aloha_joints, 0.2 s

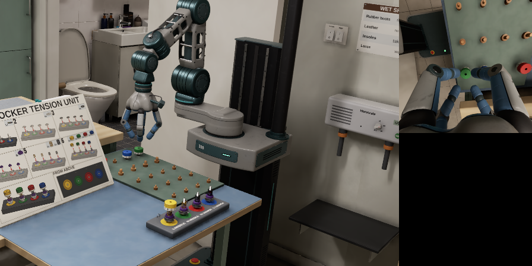R joints 87 -83 -4 137 0 47 49, 319 -182 91, 0 0 -100, 60 -80 0, 40, tips 0 -29 157, 30 0 157, 0 30 157, -29 0 157. Torso joints 587. Base. Camera 1753 1059 722, -78 -54 -31, -59 80 9
[1.522, -1.451, -0.067, 2.393, -0.007, 0.816, 0.855, 0.25, 0.000, -0.029, 0.157, 0.030, 0.000, 0.157, 0.000, 0.030, 0.157, -0.029, 0.000, 0.157, 0.587, 0.000, 0.000, 0.000]

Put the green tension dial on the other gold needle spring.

[1.613, -1.535, 0.020, 2.362, -0.002, 0.760, 0.828, 0.25, 0.000, -0.029, 0.157, 0.030, 0.000, 0.157, 0.000, 0.029, 0.157, -0.029, 0.000, 0.157, 0.587, 0.000, 0.000, 0.000]
